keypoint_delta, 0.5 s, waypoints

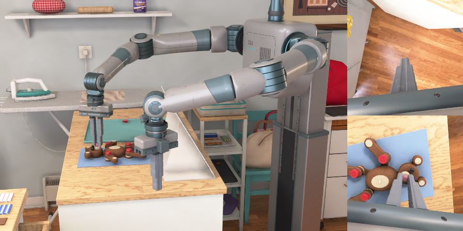R -319 671 1857, -1 100 -1, -97 -1 23, 14. L -54 625 1338, 0 100 0, 81 0 59, 0. Base. Camera 736, 0 29 96, 100 1 0

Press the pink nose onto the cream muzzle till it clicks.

R499499500487500502514500496 L498502500500499499500499499 B500500500
